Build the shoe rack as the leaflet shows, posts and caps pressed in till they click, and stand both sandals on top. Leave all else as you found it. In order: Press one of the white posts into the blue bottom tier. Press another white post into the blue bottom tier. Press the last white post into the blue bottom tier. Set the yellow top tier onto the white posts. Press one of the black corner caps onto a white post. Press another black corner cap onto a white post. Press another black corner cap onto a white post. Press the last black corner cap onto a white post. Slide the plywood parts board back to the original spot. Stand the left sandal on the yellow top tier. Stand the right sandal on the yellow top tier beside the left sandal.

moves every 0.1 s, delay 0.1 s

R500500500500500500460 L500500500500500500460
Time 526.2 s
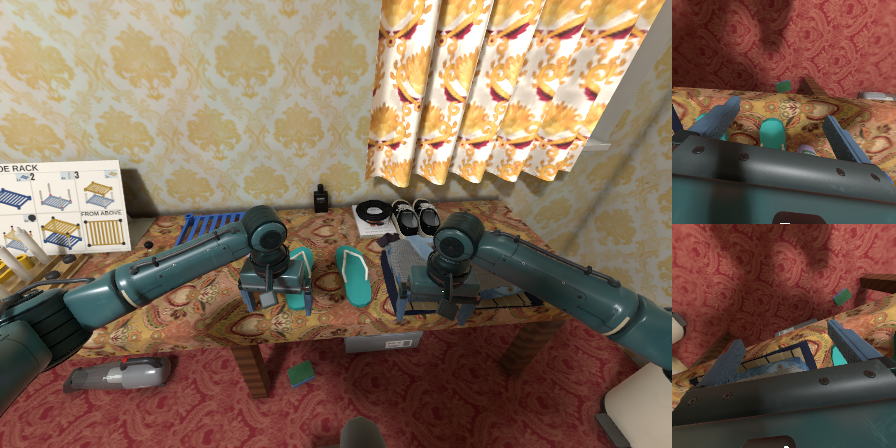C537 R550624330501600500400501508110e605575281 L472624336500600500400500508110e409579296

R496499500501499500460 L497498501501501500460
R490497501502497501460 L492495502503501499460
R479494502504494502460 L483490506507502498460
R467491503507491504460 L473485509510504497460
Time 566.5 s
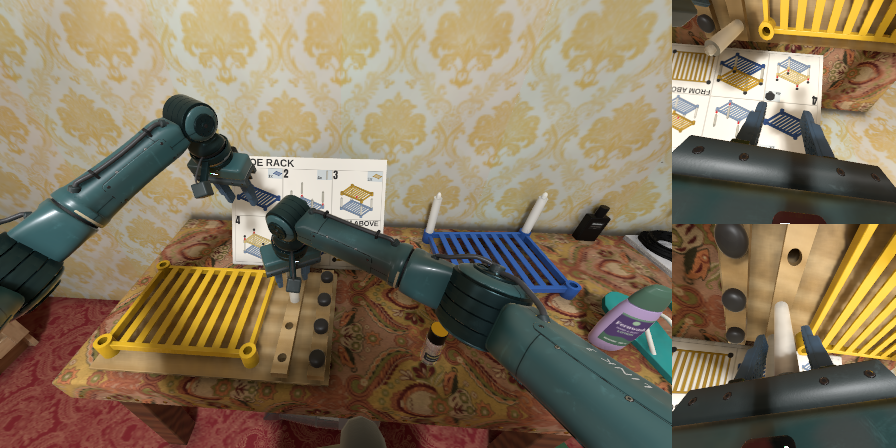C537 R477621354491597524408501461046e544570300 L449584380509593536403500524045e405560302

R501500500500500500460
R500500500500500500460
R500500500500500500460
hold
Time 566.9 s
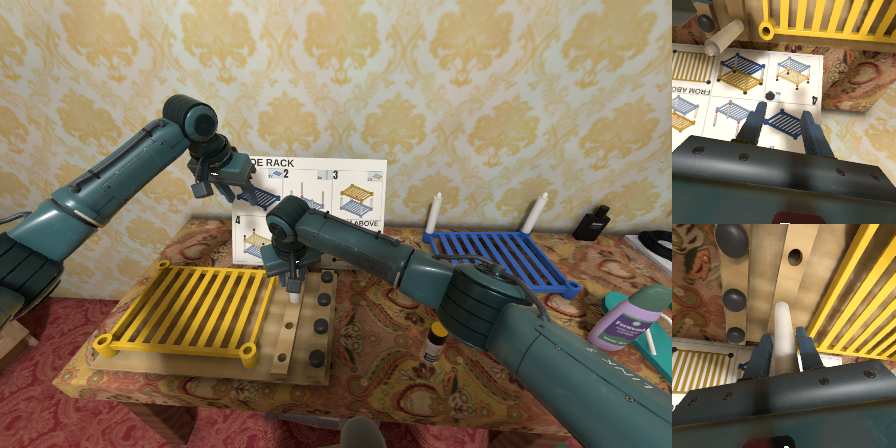C537 R477622354491597524408501461023e545570300 L449584380509593536403500524045e405560302

hold
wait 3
R500494500
R501486500
R504474501500501500500
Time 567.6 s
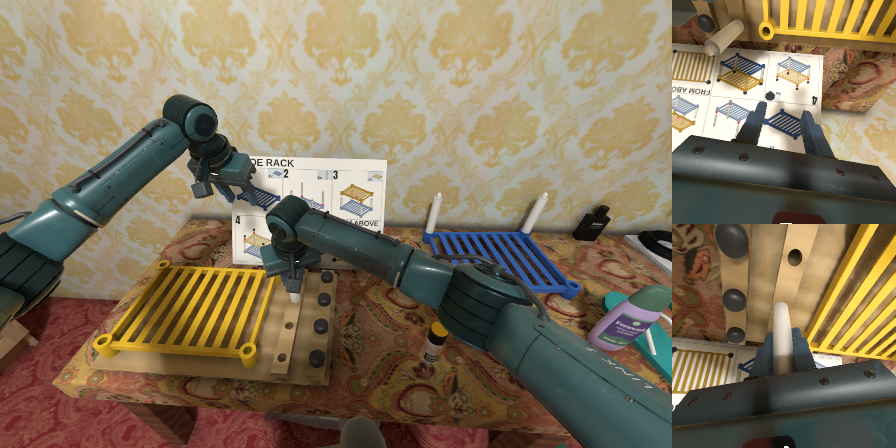C537 R477620354491597524408501461022e545569300 L449584380509593536403500524045e405560302

R511467501500503500500e512485507 L501500500
R527470503500509500500e524486508 L506500498
R543479505499515500500e535494505 L513501494
R552486506499517500500 L524505488
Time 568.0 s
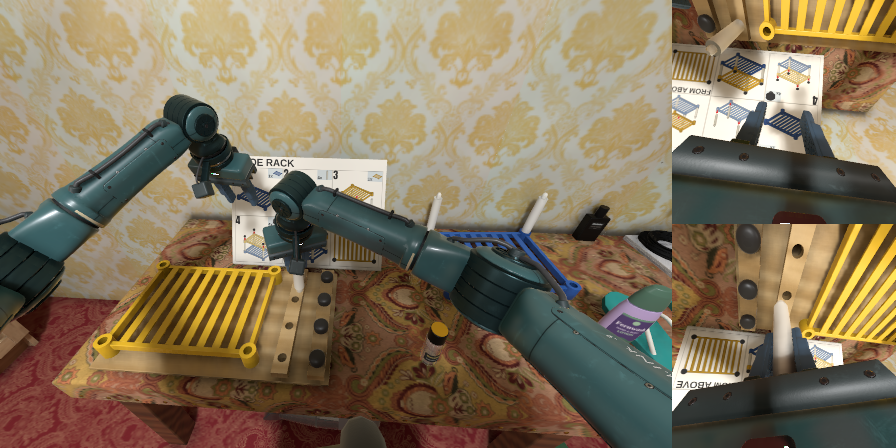C537 R485608355493596525405501469022e554565303 L450584379509593536403500524045e406561302

R554488506499518500500 L533510484
R555491507500518500500 L539518481
R556494507500518500500 L541525479
R556497506500518500500 L539527480500501500500
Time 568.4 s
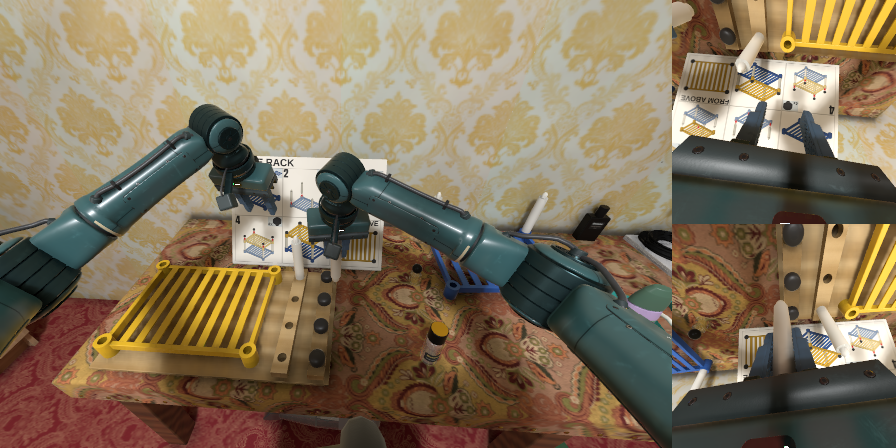C537 R508603358499597526400500495022e571565301 L464589372509593537403500524045e410566303

R556498506499518500500 L535524483e513511502
R556499506500518500500 L525517488
R556500506500518500500 L515510492
R556501506500518500500e530499489 L508506496
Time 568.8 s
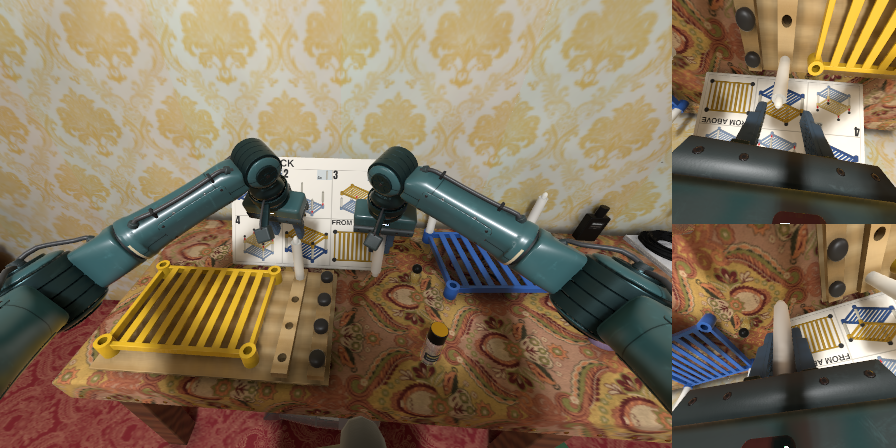C537 R531602360505597526402500521022e585567297 L477598366509593537403500525045e415570303

R556500507499518500500e528496489
R556500506500518500500e526496489 L500500500
R555500506500518500500
R551500505500517500500
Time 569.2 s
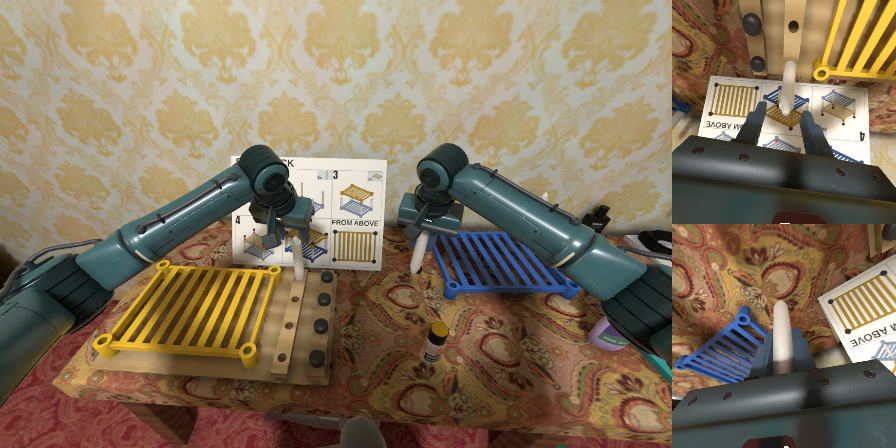C537 R555603362511597523411499546022e596566292 L478599365509593536403500525045e415570303

R545500505500515499500
R533500503500510499500
R520500502500506500500
R509500501500503500500
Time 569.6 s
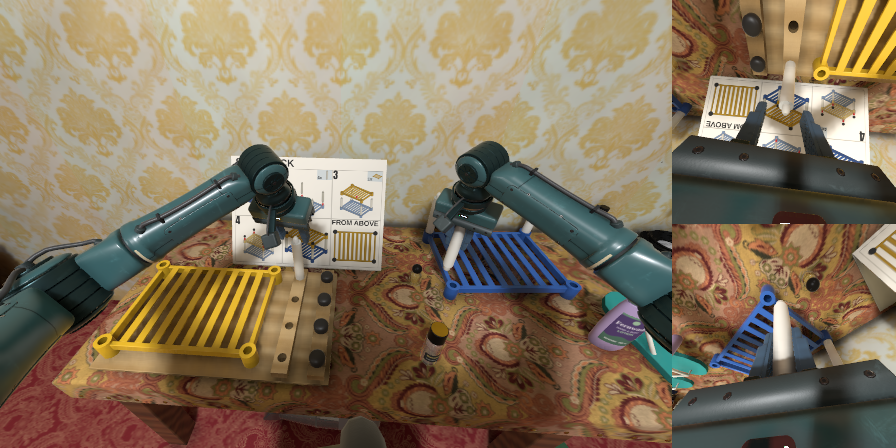C537 R571602364515597521421500561022e600565290 L478599365509593536403500525045e415570303

hold
hold
hold
L500505501
R500500500 L500511503
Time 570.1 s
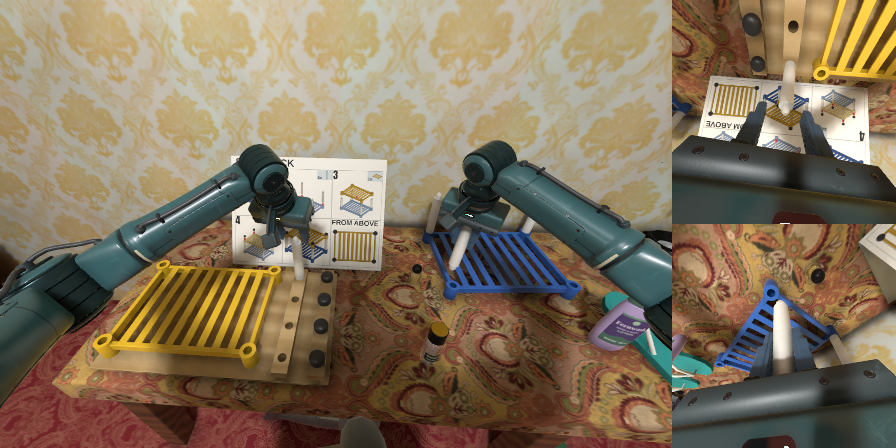C537 R573603364516597520422500563022e601565290 L478599365509593536403500525045e415570303

L500521505
L500527507
L500529507
L501526507
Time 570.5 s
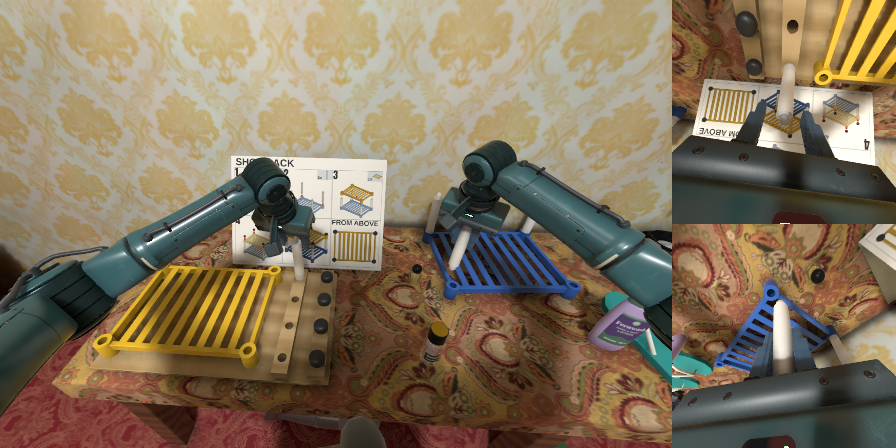C537 R573603364516597520422500563022e601565290 L478608368509593536403500525045e416574302

L501524506
L501521506
L501517505
L501512504
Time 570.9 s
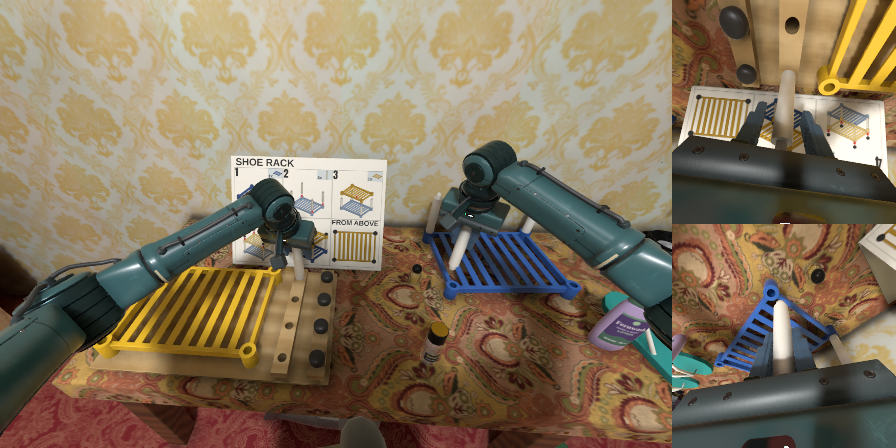C537 R573603364516597520422500563022e601565290 L478617371510593536403500525045e418578301

L500506502
hold
L500500500
L500500500500499500460
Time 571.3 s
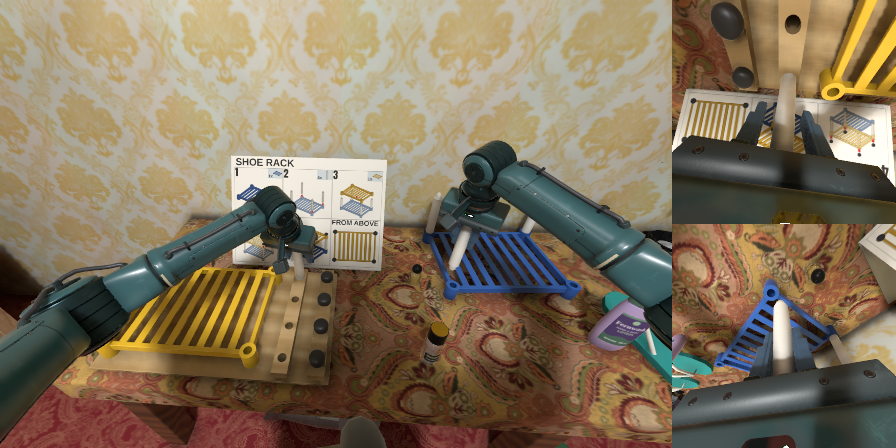C537 R573603364516597520422500563022e601565290 L479620371510593536403500525045e418578301

L500500500500499500460
L500500500500500500461
hold
hold
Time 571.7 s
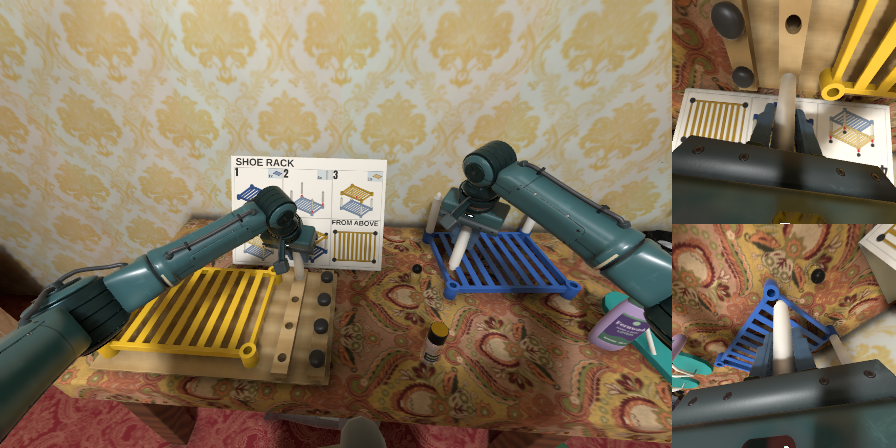C537 R573603364516597520422500563022e601565290 L479620371509593536403500525022e419578301

hold
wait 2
L500496500
L500490500
L501479500
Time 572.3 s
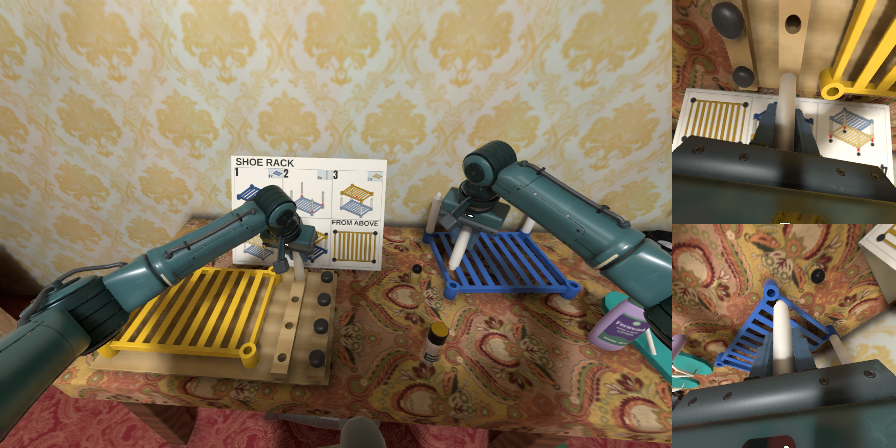C537 R573603364516597520422500563022e601565290 L479618371509593536403500525022e418578301

L503470500
L512464498500503500500
L522463496499506500500e512482512
L526468495499507501500e515483512
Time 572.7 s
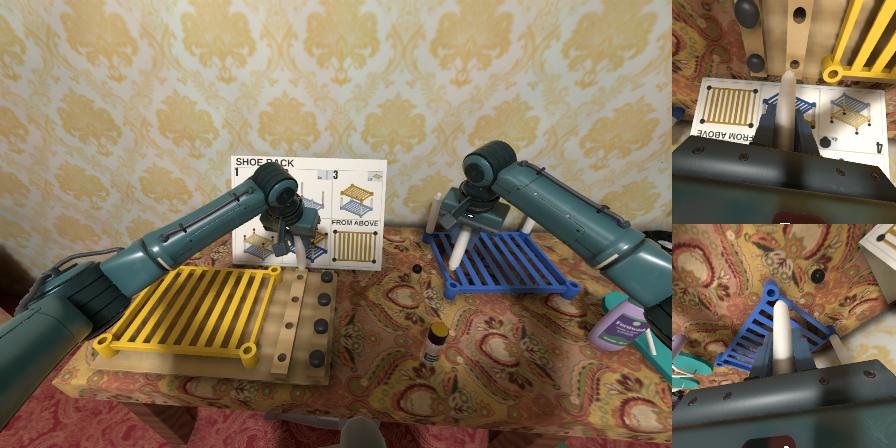C537 R573603364516597520422500563022e601565290 L483604370511593536404500528022e421572305

L525475495500507501500e515487510
L518484496500505500500
L511490497500503500500
L505495499
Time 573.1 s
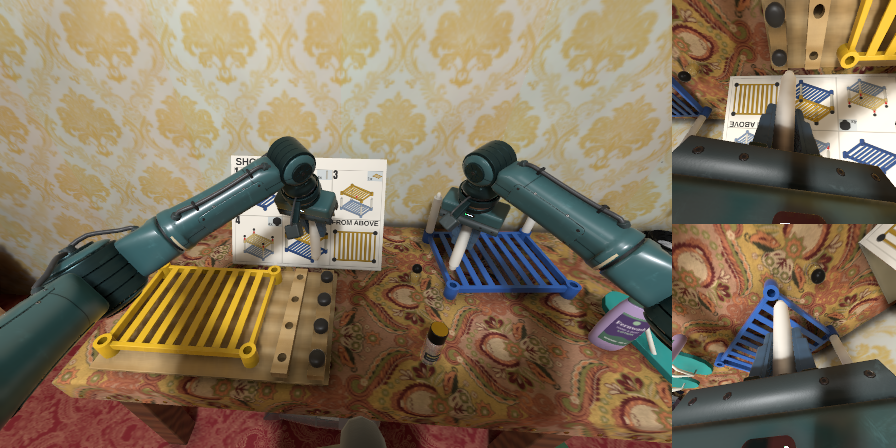C537 R573603364516597520422500563022e601565290 L491596369513593535407500535022e426568308

hold
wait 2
B500499500
B500496500
B500492500
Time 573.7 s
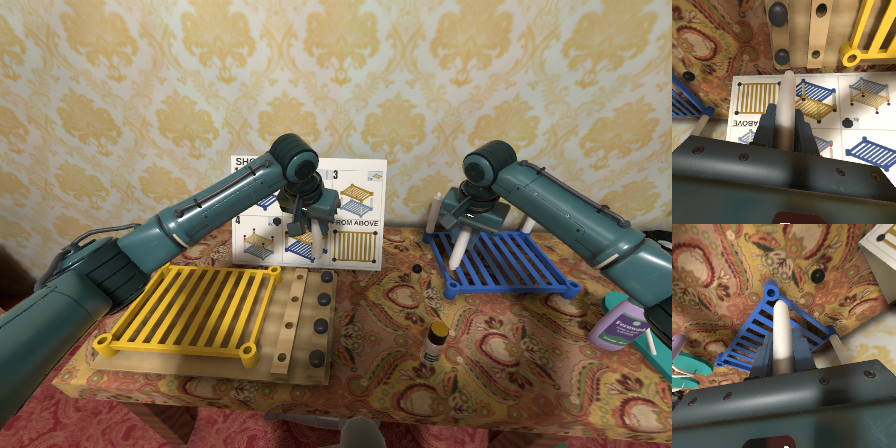C537 R573602364516597520422500563022e601565290 L491596369513593535407499536022e426568308

B500488500
B500484500
B500480500
B500477500
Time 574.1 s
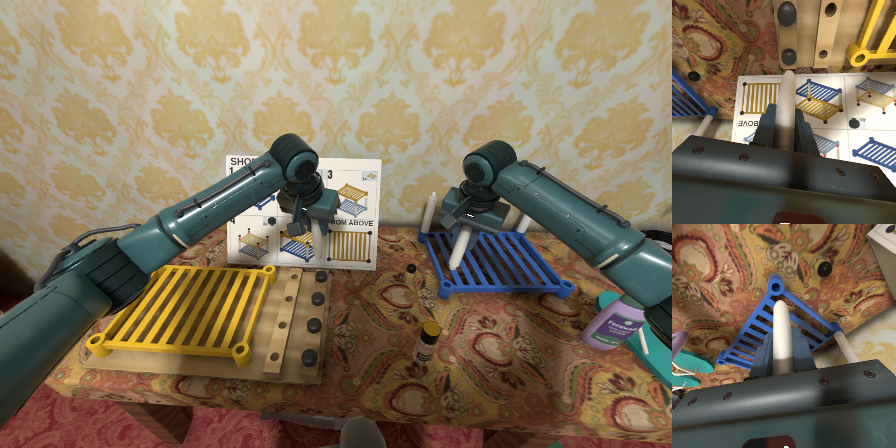C537 R573603364516597520422500563022e602565289 L491596369513593535407499536022e427568308

B500474500
B500471500
B500468500
B500466500
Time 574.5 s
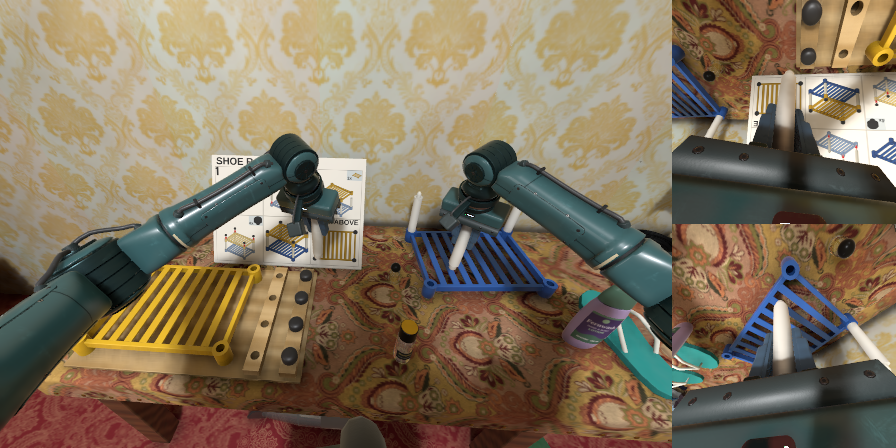C537 R573603364516597520422500563022e602565289 L491596369513593535407499536022e428568308

B500464500
B500462501
B500461501
B500460500
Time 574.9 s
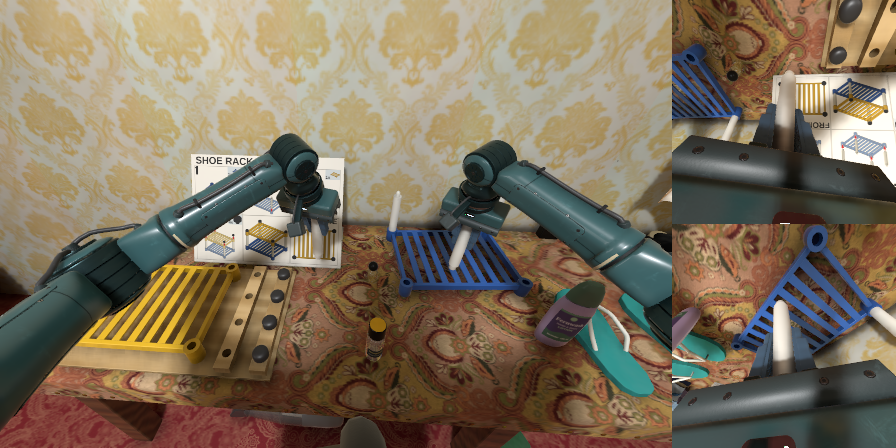C537 R573603364516597520422500563022e603565289 L491596369513593535407499536022e428568308

B500460500
B500460500
B500461500
B500462500
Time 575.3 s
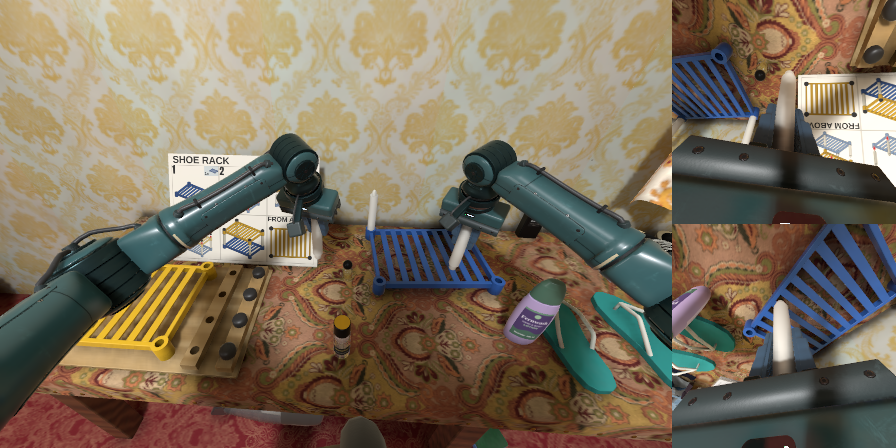C537 R573603364516597520422500563022e603565289 L491596369513593535407499536022e428568308

B500463500
B500464500
B500467500
B500470500
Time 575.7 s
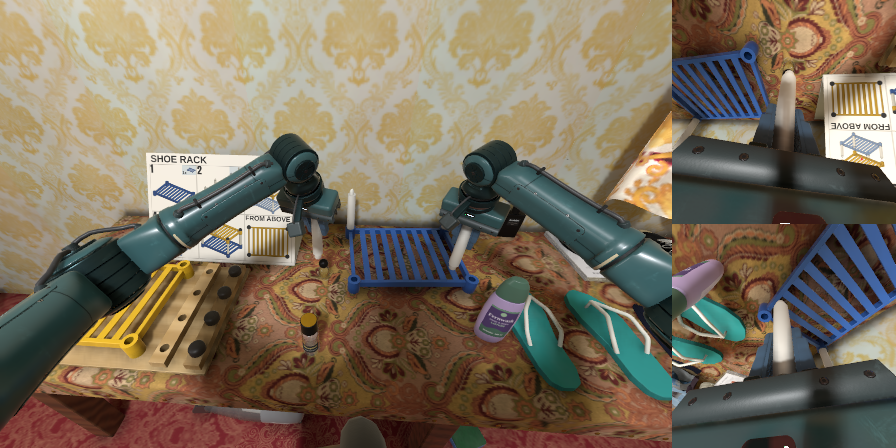C537 R573603364516597520422500563022e602565289 L491596369513593535407499536022e428568308

L500500500 B500473500
B500476501
B500479501
B500483500
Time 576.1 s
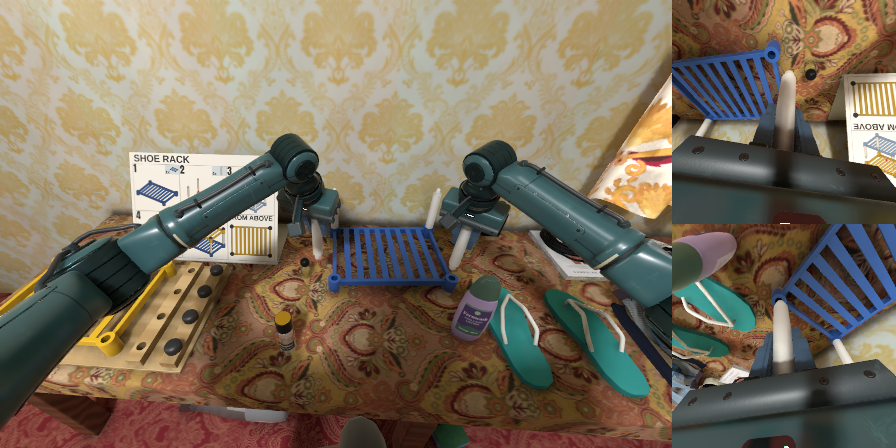C537 R573603364516597520422500563022e602565290 L491596369513593535407499536022e427568308

B500486500
B500490500
hold
hold
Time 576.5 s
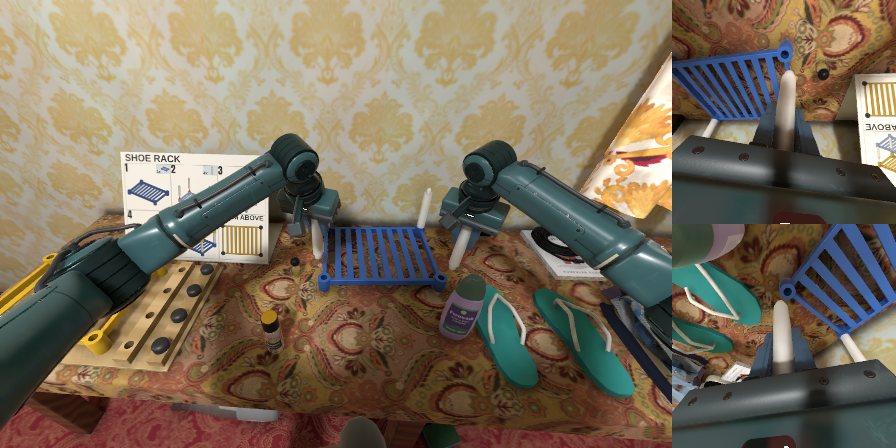C537 R573603364516597520422500563022e601565290 L491596369513593535407499536022e426568308

hold
R499505501 L500504500
R498510501 L499510501
R497513502 L497518501
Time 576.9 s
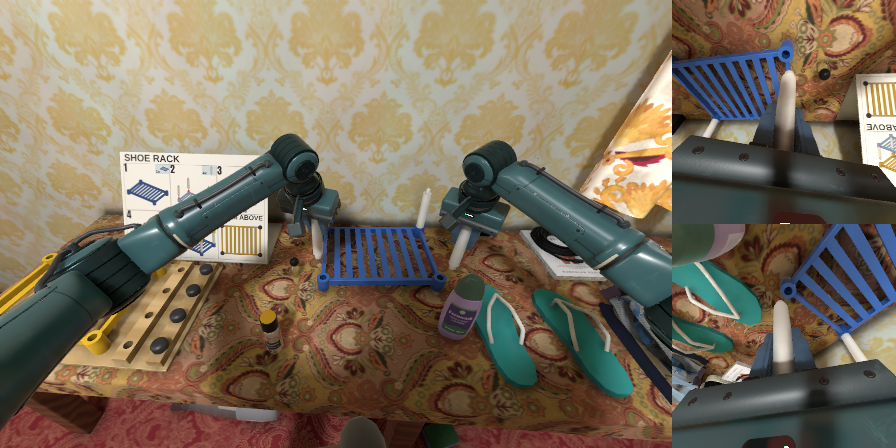C537 R573604364516597520422500563022e600566290 L492597369513593535407499536022e426569308

R498511502 L497522502
R499507501 L498519501500500499500
L499513501
L499506500
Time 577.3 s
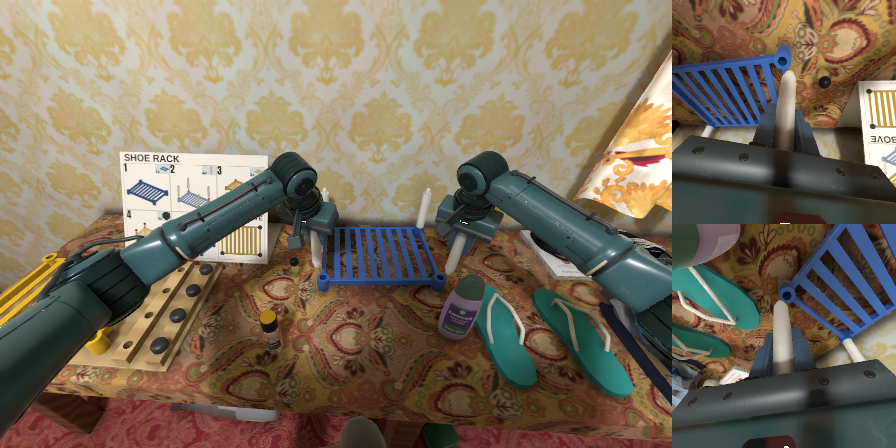C537 R572608365516597520422500563022e599567290 L490605369513593535407500536022e425572306

hold
hold
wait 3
L501499500
hold
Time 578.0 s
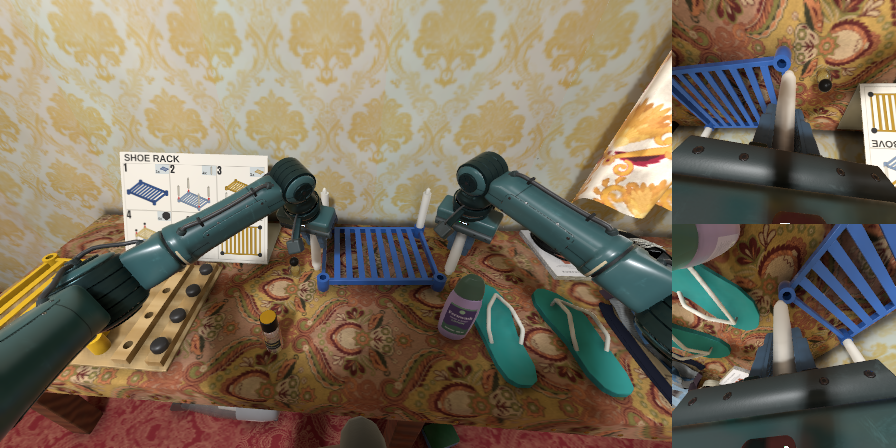C537 R572608365516597520422500563022e600567290 L490606369513593535407500536022e425572306

L501500500
hold
hold
R498503502 L503504499
R496507504 L505508498
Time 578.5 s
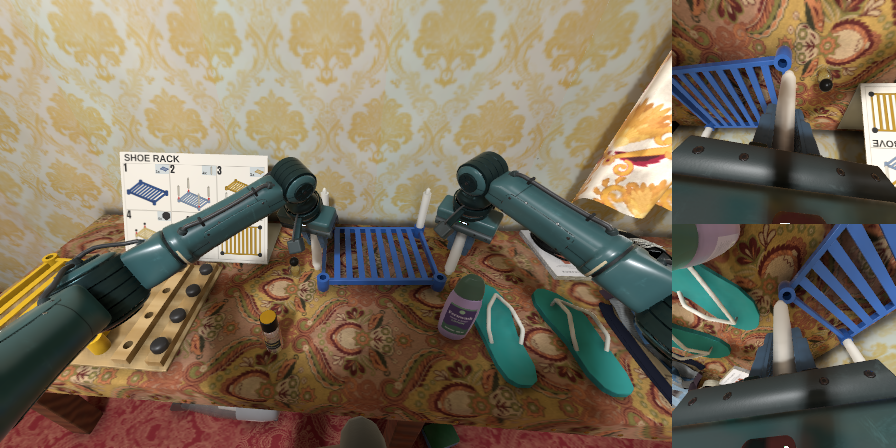C537 R572608365516597520422500563022e599567290 L491606369513593535407500536022e425573306

R494512505 L507512497
R494514505 L507514497
R496514504 L505514497
R498513502 L502513499
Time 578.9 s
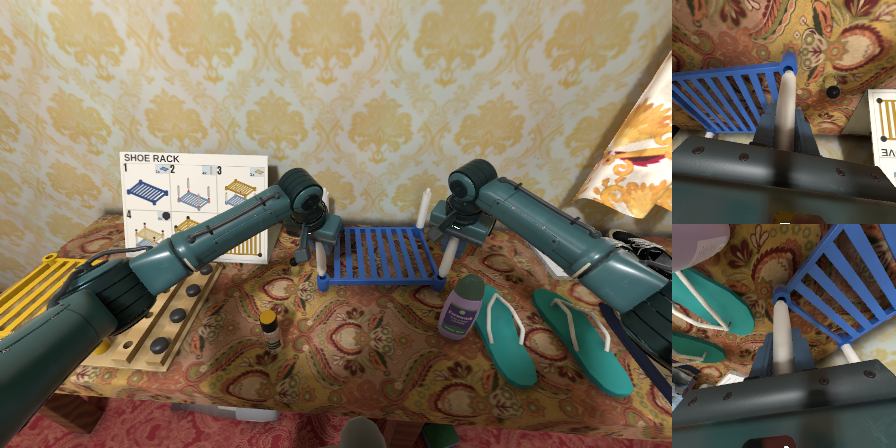C537 R570613367516597520422500563022e596569291 L494612368513593535407500536022e427575305

R499511500 L501510500
R500508500 L501509500
R500505500
hold
